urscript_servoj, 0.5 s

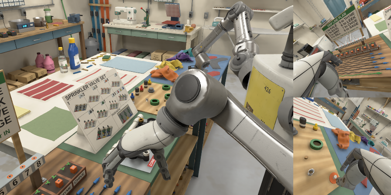R joints 45 128 -103 106 -127 28 -73, 190 -763 907, 0 1 -100, 19 -98 -1, 12, tips 15 30 134, 16 71 136, 7 47 80, -11 43 72. L joints 57 86 -32 132 76 -84 61, 561 332 1179, 0 0 -100, -100 0 0, 104, tips 9 10 133, 25 -112 135, 7 -113 135, -11 -113 131. Torso joints 730. Base. Camera 560 716 1567, -4 -89 -46, -100 4 1
servoj([0.7769, 2.2253, -1.7965, 1.8415, -2.2186, 0.4943, -1.2778]) # right
rq_move(225) # right
set_thumb([0.015, 0.030, 0.134]) # right
set_index([0.016, 0.071, 0.136]) # right
set_middle([0.007, 0.047, 0.080]) # right
set_ring([-0.011, 0.043, 0.072]) # right
servoj([0.9906, 1.5052, -0.5651, 2.3125, 1.3203, -1.4631, 1.0673]) # left
rq_move(0) # left
set_thumb([0.009, 0.010, 0.133]) # left
set_index([0.025, -0.112, 0.135]) # left
set_middle([0.007, -0.113, 0.135]) # left
set_ring([-0.011, -0.113, 0.131]) # left
set_torso([0.730])
set_base([0.000, 0.000, 0.0000])

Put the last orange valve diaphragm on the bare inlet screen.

servoj([0.7969, 2.1900, -1.8230, 1.8435, -2.2953, 0.5207, -1.1985]) # right
rq_move(224) # right
set_ring([-0.011, 0.043, 0.071]) # right
servoj([0.9921, 1.5036, -0.5663, 2.3121, 1.3195, -1.4651, 1.0675]) # left
set_base([0.000, 0.000, 0.0001])
